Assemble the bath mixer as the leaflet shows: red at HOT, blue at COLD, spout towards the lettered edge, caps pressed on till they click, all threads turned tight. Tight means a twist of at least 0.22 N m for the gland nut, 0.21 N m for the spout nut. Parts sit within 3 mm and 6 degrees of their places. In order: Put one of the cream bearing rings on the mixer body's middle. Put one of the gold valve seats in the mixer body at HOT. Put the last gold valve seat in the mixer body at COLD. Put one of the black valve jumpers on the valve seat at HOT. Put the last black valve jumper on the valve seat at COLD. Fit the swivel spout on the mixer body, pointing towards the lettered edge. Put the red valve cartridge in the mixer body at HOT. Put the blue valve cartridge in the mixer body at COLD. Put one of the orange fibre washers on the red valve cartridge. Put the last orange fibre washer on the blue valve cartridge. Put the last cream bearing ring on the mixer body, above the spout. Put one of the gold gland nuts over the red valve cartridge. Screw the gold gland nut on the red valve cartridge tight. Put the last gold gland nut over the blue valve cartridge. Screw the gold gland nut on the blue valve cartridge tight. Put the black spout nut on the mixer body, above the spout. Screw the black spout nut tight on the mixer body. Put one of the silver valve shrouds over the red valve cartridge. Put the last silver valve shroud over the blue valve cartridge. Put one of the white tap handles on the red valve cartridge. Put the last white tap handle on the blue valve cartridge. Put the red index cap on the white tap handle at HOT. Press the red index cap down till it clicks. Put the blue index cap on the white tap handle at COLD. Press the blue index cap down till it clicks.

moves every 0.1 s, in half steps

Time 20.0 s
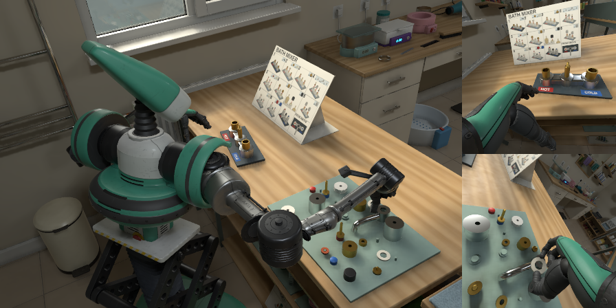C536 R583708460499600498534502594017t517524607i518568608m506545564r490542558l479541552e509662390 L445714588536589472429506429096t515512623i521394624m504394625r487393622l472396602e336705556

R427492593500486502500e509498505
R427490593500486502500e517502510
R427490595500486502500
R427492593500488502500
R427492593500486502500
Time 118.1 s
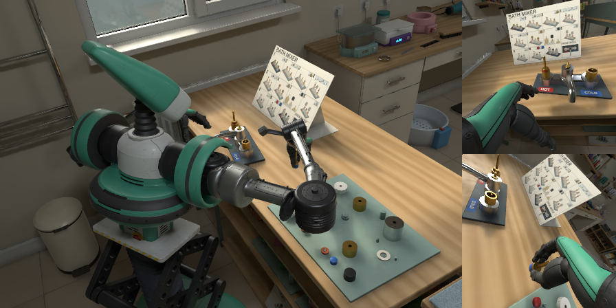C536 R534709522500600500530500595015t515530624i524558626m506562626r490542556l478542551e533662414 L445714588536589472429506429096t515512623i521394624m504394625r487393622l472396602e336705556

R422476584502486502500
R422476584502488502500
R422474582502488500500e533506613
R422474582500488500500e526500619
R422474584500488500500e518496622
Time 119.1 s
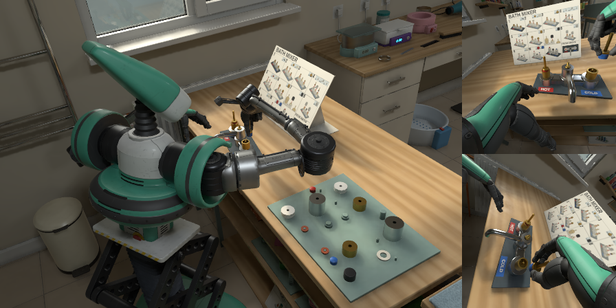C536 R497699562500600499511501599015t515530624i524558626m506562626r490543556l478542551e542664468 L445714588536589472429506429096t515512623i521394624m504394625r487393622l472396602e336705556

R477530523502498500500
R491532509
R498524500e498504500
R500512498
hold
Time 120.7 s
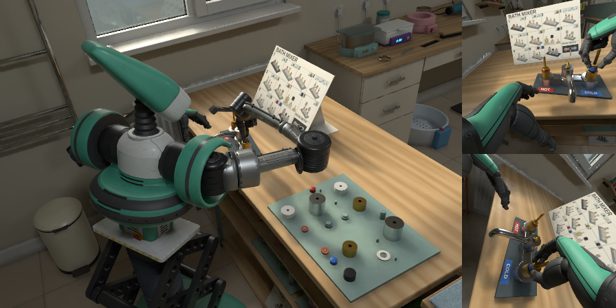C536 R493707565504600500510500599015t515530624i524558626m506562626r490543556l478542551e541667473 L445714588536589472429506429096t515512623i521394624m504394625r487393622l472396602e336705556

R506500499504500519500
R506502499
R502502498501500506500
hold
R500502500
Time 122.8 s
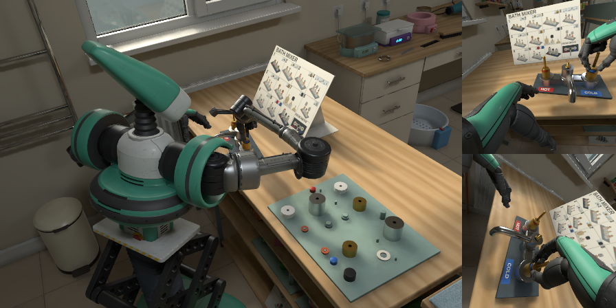C536 R493710565503600500510499599015t515530624i524558626m506561626r490543556l478542551e540674472 L445714589536589472429506429096t515512623i521394624m504394625r487393622l472396602e336705556

Re485564506
Re483564506
Re477566507
R500500500e473568508
Re468568510
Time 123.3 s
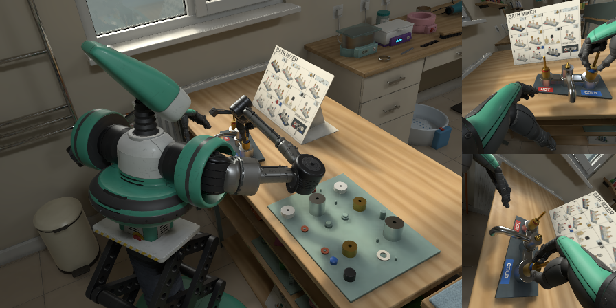C536 R493710565504600500510499600015t515530624i524558626m506561626r490543556l478542551e535690474 L445714588536589472429506429096t515512623i521394624m504394625r487393622l472396602e336705556

Re464568511
R500500500500502500500t501506498i499497499m500497498e471550508
Rt501500500i500499500m500499500e487518504
Rt500499500i500501500m500501500
Rt500499500i500502500m500502500
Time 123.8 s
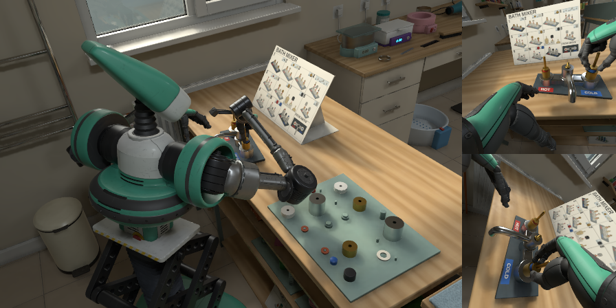C536 R493710565504600500511500599018t516528625i524559626m506562626r490543556l478542551e530699476 L445714588536589472429506429096t515512623i521394624m504394625r487393622l472396602e336705556

R500488500t500499500i500503500m500503500
R500468500t500498500i500503500m500503500
R500442500t500493500i500511500m500507500r500498504l501498502
R500418500t500495500l501498505
R512414484r500498507l500499504
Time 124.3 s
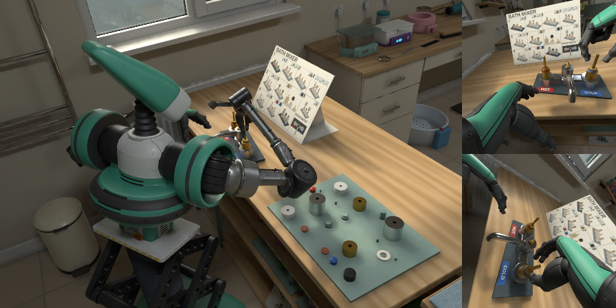C536 R494700565504600500511499599031t516523625i524569626m506569626r490541559l479540553e531695480 L445714588536589472429506429096t515512623i521394624m504394625r487393622l472396602e336705556

R536428456500502500500i500502500r500500504l500499503
R558452429500506500500r500500504l500500502
R572474413500508500500t500501500e537484408
R575490407500508500500r500500502l500500502
R575498407498508500500r500500502
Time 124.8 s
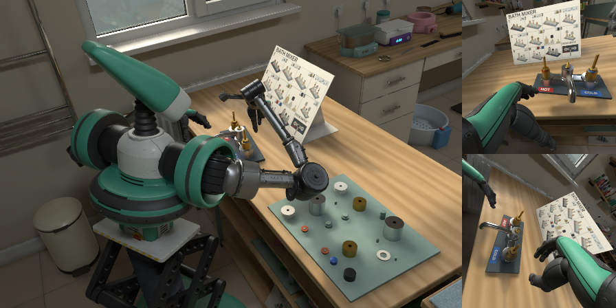C536 R507689549504600501515498599033t516523625i524571626m506571626r490541564l478540557e538690465 L445714588536589472429506429096t515512623i521394624m504394625r487393622l472396602e336705556

R575502407498508502500l500500502
R577502408498508502500r500499501
R570502413498508502500l501500501e494466364
R559500425498508500500e486458383
R549500438498508500500
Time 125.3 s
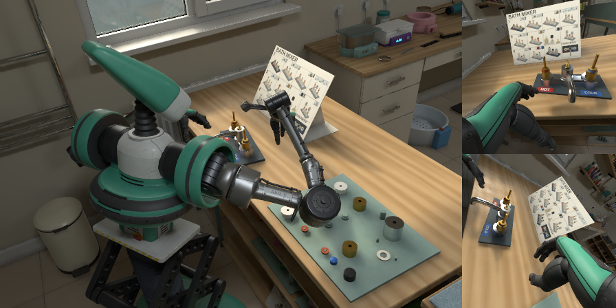C536 R525689527502600501522499597033t516523625i524571626m506571626r490540566l479539559e538683432 L445714588536589472429506429096t515512623i521394624m504394625r487393622l472396602e336705556

R549498440500508500500
R560498427500508500500
R574500413500512500500
R579500406498512500500
R575500405498512500500
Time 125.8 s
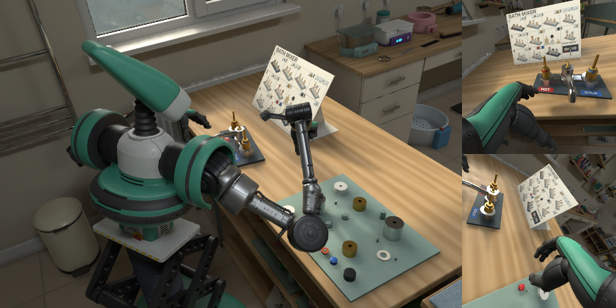C536 R540689508502600502530498595033t516523625i524571626m506571626r490540566l479539559e528698422 L445714588536589472429506429096t515512623i521394624m504394625r487393622l472396602e336705556

R572502403496512501500e460536470
R564508400498514502500e456516450
R549516394498512502500e448508436
R531524389498512500500e435518441
R511532388498512500500e420522439
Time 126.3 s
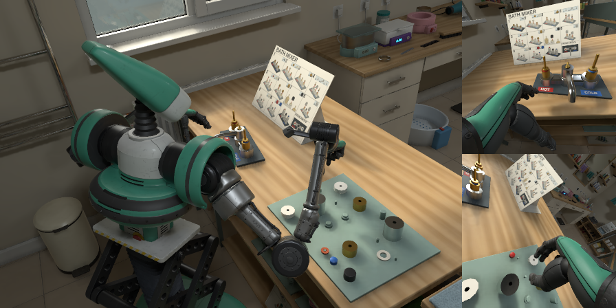C536 R553692483501600501539499592033t516523625i524571626m506571626r490540566l479539559e515704411 L445714588536589472429506429096t515512623i521394624m504394625r487393622l472396602e336705556

R495538388498512500500e404516434
R483542389498510502500e393514439
R479544388498510502500e389514453
R477546390498510502500e388512463
R476548394498508502500e394516478
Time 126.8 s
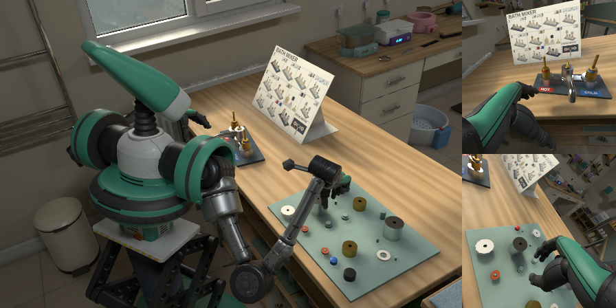C536 R550702455501600501547499588033t516523625i524571626m506571626r490540566l479539559e489708398 L445714588536589472429506429096t515512623i521394624m504394625r487393622l472396602e336705556

R478550398498506502500e404520495
R482554411500506502500
R487554432500506502500
R492552458
R495546481
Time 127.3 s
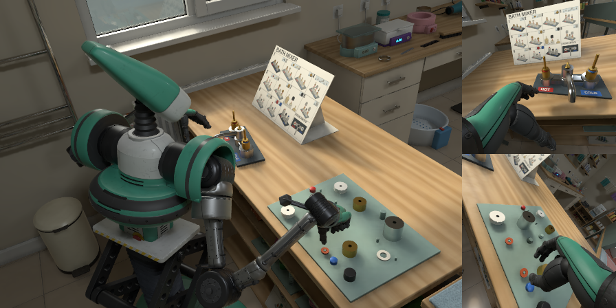C536 R546715436501600501551499586033t516523625i524571626m506571626r490540566l479539559e469713399 L445714588536589472429506429096t515512623i521394624m504394625r487393622l472396602e336705556

R499536494
R500518500
hold
hold
hold
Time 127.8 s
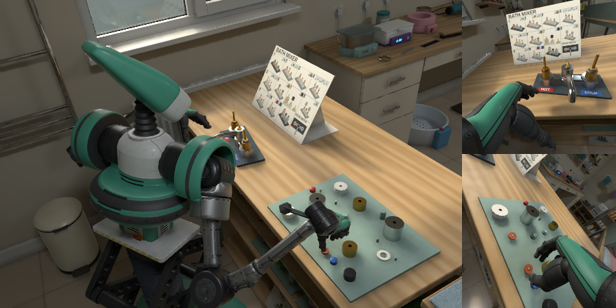C536 R545719435500600500551500586033t516523625i524571626m506571626r490540566l479539559e466714400 L445714588536589472429506429096t515512623i521394624m504394625r487393622l472396602e336705556

R496506501
R494516503
R494530501
R498538500t499503500i500496500m500497500
R500532500t499506500i500494500m500494500
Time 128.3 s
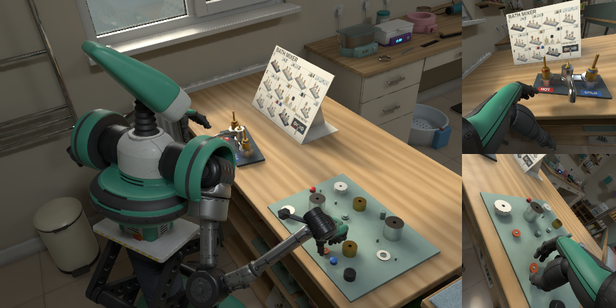C536 R544726436500600500551500586029t515525625i524569626m506569626r490540566l479539559e463716402 L445714588536589472429506429096t515512623i521394624m504394625r487393622l472396602e336705556

R500520500i500493500
R500508500500502500500t500505500i500493500m500494500
Rt500505500i500493500m500494500
Rt500505500i500493500m500494500
Rt500500499i500493499m500499499
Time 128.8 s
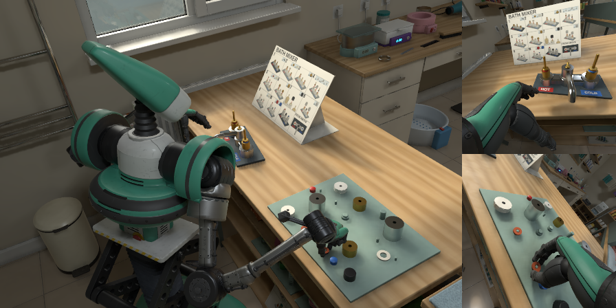C536 R545727436500600500552500585016t515529625i525559626m506562626r490540566l479539559e461716402 L445714588536589472429506429096t515512623i521394624m504394625r487393622l472396602e336705556

Rt500505498i499497498m500498498
Rt501511497i499497498m500496498r500500498l500500498
Ri499499499r500500497
Rt501508498m500497499l500500497
Ri499497499m500496498r500500497
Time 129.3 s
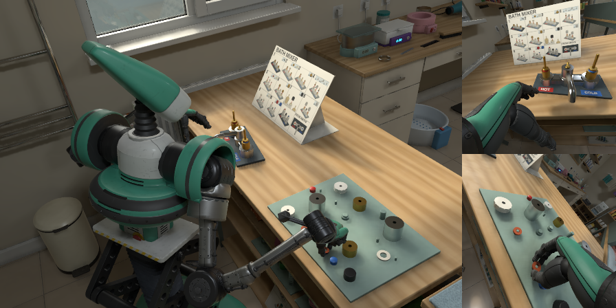C536 R545727436500600500552500585015t515531624i524560626m506562626r490540563l479539557e461716402 L445714588536589472429506429096t515512623i521394624m504394625r487393622l472396602e336705556

Ri499496499r500500497l501501498
Rr500500497l501501498
hold
Rt501508498r500501498l500500498
R500492500500498500500l500501498
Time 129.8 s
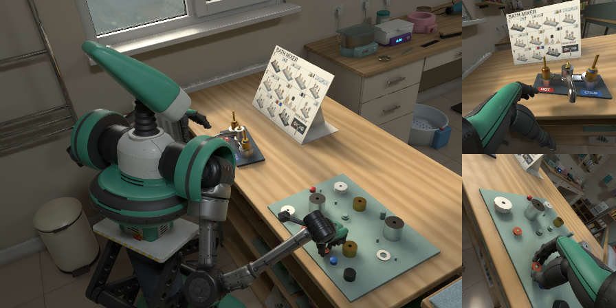C536 R545727436500600500552500585015t515530624i524559626m506562625r491541559l479540554e461716402 L445714588536589472429506429096t515512623i521394624m504394625r487393622l472396602e336705556

R500478500
R500462502500498500500r499501499
R501448506500494500500
R504434517500490500500
R506420531500488500500e561462466
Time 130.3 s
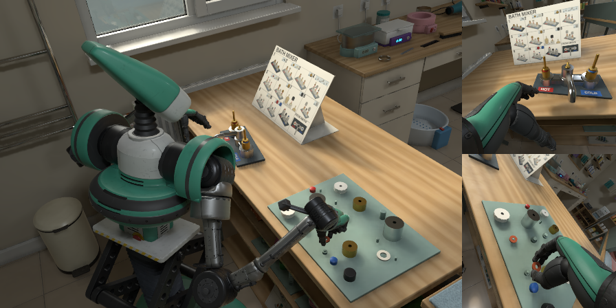C536 R545715438500600500548500588015t515530624i524559626m506562625r490541558l479541553e468714399 L445714588536589472429506429096t515512623i521394624m504394625r487393622l472396602e336705556

R509414552500486500500e574446460
R512416572500484502500t501509498m500496499r500501499e593444468
R516424589500482502500i499495499m500495499l500500499e605452484
R517432597502484500500t501510498r500501498
R513438601502484500500t501509498i499495498
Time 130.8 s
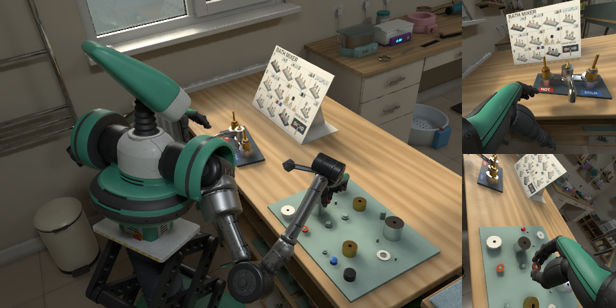C536 R549696457500600500535500594015t515531624i524559626m507562626r490542557l478541552e491701393 L445714588536589472429506429096t515512623i521394624m504394625r487393622l472396602e336705556

R506442604502484500500m499495498
R496448606500482500500
R483456609502484498500
R473466609502484500500
R463472608502484500500
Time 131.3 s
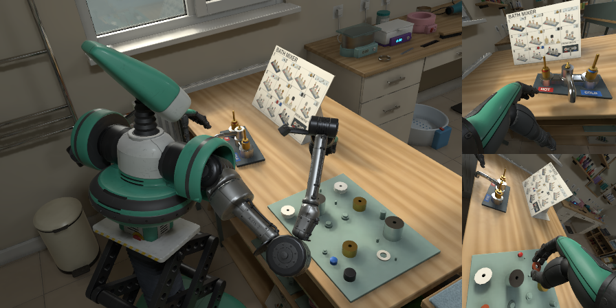C536 R546684484500600499521501598015t515531625i524559625m506562626r490542557l478541552e514688399 L445714588536589472429506429096t515512623i521394624m504394625r487393622l472396602e336705556

R457476605502484500500
R456480601502484498500
R460484589502486500500
R468486574502488500500
R479490550502492500500
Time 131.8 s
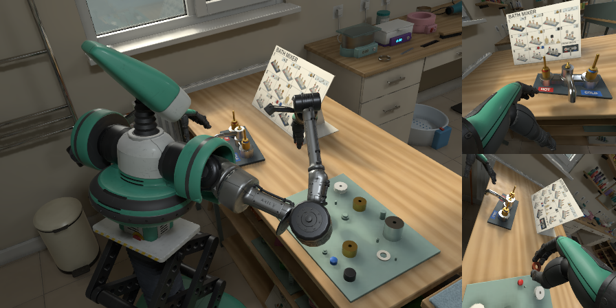C536 R536679507500600499509501600015t515531625i524559625m506562626r490542557l478541552e529673409 L445714588536589472429506429096t515512623i521394624m504394625r487393622l472396602e336705556

R489494523
hold
hold
R500500500502500500500
hold
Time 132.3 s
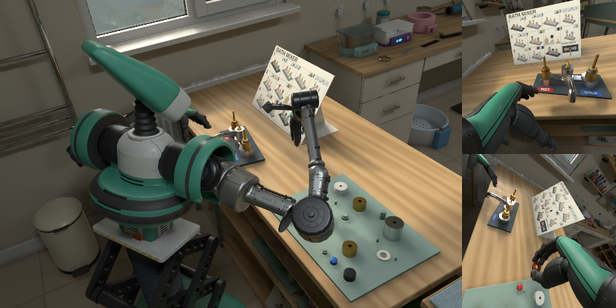C536 R535679508500600500508500600015t515531625i524559625m506562626r490542557l478541552e530671411 L445714588536589472429506429096t515512623i521394624m504394625r487393622l472396602e336705556

R500500500
hold
hold
Re503512508
Re505522511
Re506528515
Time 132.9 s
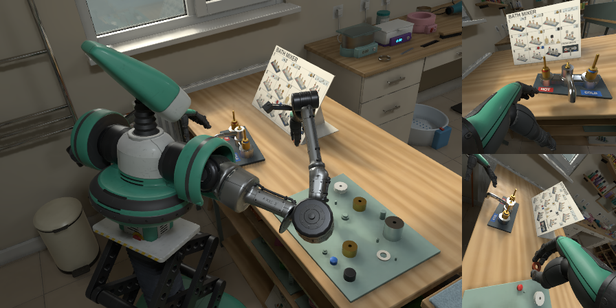C536 R535679508500600500508500600015t515531625i524559625m506562626r490542557l478541552e531674412 L445714588536589472429506429096t515512623i521394624m504394625r487393622l472396602e336705556

Re506526517
Re505526519
Re505526519
Re505528521
R502500498e505532525
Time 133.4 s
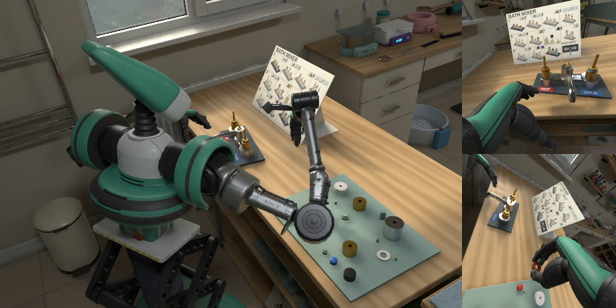C536 R535679508500600500508500600015t515531625i524559625m506562626r490542557l478541552e532680417 L445714588536589472429506429096t515512623i521394624m504394625r487393622l472396602e336705556

Re504536529
Re505540535
Re505542539
Re502544543
R500498500e501546553
